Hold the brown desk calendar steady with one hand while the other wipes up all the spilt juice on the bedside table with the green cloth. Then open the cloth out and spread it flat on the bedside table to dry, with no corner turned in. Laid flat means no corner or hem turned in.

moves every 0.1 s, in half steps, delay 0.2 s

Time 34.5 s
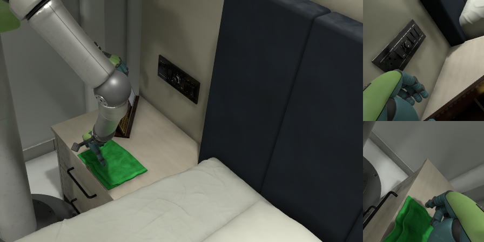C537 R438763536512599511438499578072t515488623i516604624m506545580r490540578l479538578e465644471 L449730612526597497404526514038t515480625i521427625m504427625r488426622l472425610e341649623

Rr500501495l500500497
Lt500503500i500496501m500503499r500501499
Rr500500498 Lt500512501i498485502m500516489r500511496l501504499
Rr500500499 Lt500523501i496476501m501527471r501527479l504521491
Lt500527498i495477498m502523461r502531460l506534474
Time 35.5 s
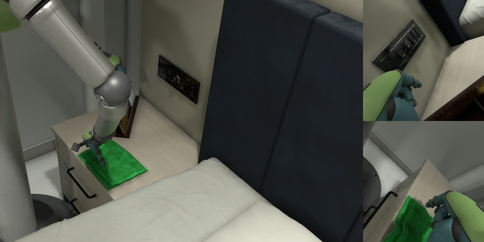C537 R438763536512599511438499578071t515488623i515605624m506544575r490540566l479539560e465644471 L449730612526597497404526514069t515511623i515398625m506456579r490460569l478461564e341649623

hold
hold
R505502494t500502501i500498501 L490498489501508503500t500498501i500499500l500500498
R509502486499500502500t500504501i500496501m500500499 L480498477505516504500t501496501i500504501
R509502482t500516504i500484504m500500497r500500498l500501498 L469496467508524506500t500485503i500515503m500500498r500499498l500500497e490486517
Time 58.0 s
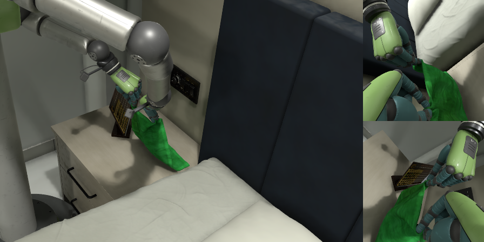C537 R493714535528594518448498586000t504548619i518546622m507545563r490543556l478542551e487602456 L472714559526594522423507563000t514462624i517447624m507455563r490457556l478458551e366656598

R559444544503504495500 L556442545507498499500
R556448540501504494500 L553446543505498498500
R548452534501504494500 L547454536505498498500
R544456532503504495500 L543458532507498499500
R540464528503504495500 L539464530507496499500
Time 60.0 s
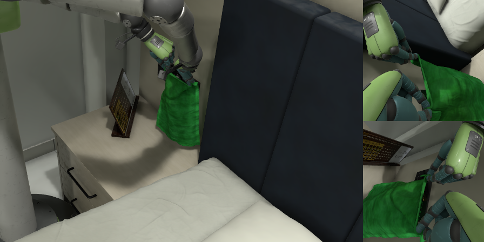C537 R520689555540589520455500589000t504548619i518546622m507545563r490543556l478542551e493584471 L499690580527589537420500560000t514462624i517447624m507455563r490457556l478458551e389637606

hold
hold
hold
hold
hold
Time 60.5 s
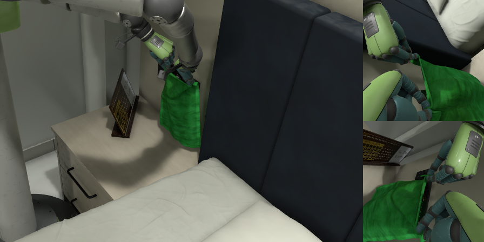C537 R520689555540589520455500589000t504548619i518546622m507545563r490543556l478542551e493584471 L499690580527589537420500560000t514462624i517447624m507455563r490457556l478458551e389637606

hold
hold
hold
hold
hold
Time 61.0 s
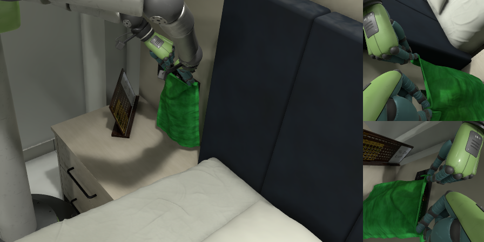C537 R520689555540589520455500589000t504548619i518546622m507545563r490543556l478542551e493584471 L499690580527589537420500560000t514462624i517447624m507455563r490457556l478458551e389637606

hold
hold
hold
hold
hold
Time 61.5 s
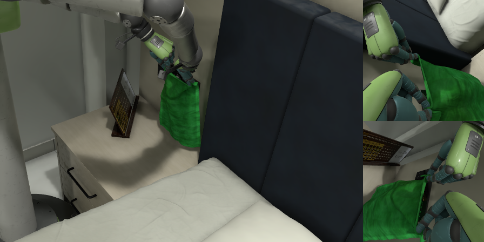C537 R520689555540589520455500589000t504548619i518546622m507545563r490543556l478542551e493584471 L499690580527589537420500560000t514462624i517447624m507455563r490457556l478458551e389637606

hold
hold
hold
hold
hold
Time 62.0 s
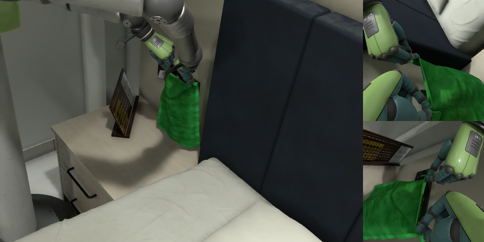C537 R520689555540589520455500589000t504548619i518546622m507545563r490543556l478542551e493584471 L499690580527589537420500560000t514462624i517447624m507455563r490457556l478458551e389637606

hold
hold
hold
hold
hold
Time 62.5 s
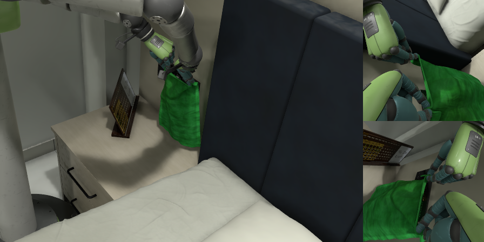C537 R520689555540589520455500589000t504548619i518546622m507545563r490543556l478542551e493584471 L499690580527589537420500560000t514462624i517447624m507455563r490457556l478458551e389637606

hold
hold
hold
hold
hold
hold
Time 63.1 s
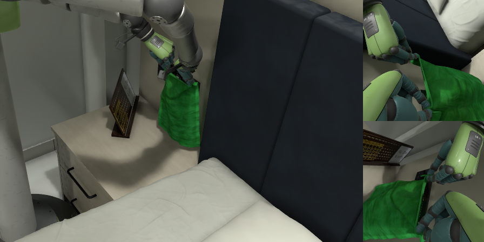C537 R520689555540589520455500589000t504548619i518546622m507545563r490543556l478542551e493584471 L499690580527589537420500560000t514462624i517447624m507455563r490457556l478458551e389637606

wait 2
R500500500505510503500
R500500500511522505500
R498502499513530506500
R497500501515532505500
R498500499515532505500
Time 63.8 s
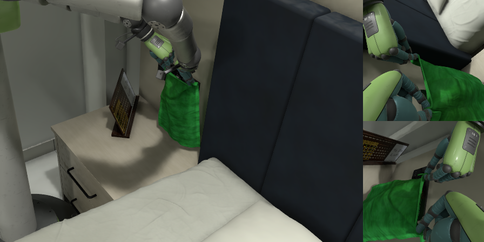C537 R520689555540589520462496592000t505548619i518546622m507545563r490543556l478542551e492587467 L499690580527589537420500560000t514462624i517447624m507455563r490457556l478458551e389637606

R499500497514532507500
R500498500516532508500t512512496
R500498500515530505500
R498500499515530505500
R500498500515530505500t512512496
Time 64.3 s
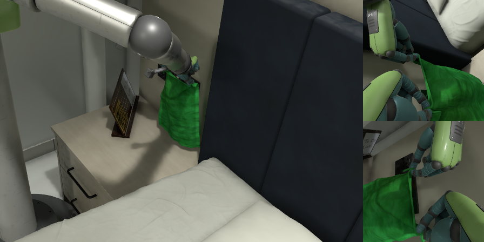C537 R520689555540589520491482598000t505549619i518546622m507545563r490543556l478542551e487601455 L499690580527589537420500560000t514462624i517447624m507455563r490457556l478458551e389637606

R500498500513528506500
R502498501509522504500
R501498503506512501500
R500500500
hold
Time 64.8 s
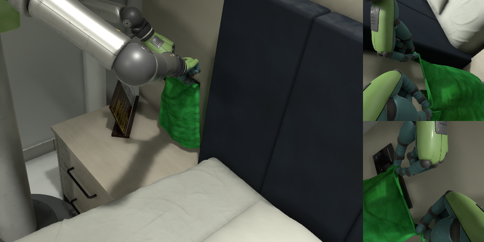C537 R520689555540589520518471594000t505549620i518545622m507545563r490543556l478542551e480613449 L499690580527589537420500560000t514462624i517447624m507455563r490457556l478458551e389637606

hold
hold
hold
hold
hold
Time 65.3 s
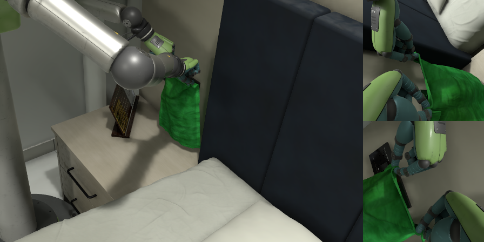C537 R520689555541589520519470593000t505549620i518545622m507545563r490543556l478542551e479615448 L499690580527589537420500560000t514462624i517447624m507455563r490457556l478458551e389637606

hold
hold
hold
hold
hold
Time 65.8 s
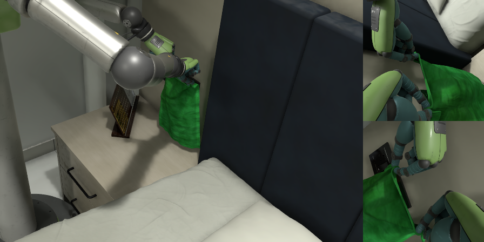C537 R520689555541589520519470593000t505549620i518545622m507545563r490543556l478542551e479615448 L499690580527589537420500560000t514462624i517447624m507455563r490457556l478458551e389637606

R496514500 L496512500
R491528500 L491526500
R487534498 L485534499
R483532498 L483534498
R479532497 L479534499
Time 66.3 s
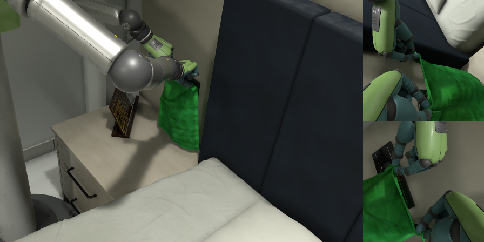C537 R519693555541589520519470593000t505549620i518545622m507545563r490543556l478542551e478617449 L497693580527589537420500560000t514462624i517447624m507455563r490457556l478458551e388638605

R477532498 L476532499
R477530498 L475530497
R478528494 L477528493
R478530491 L477530489
R475532488 L475530488
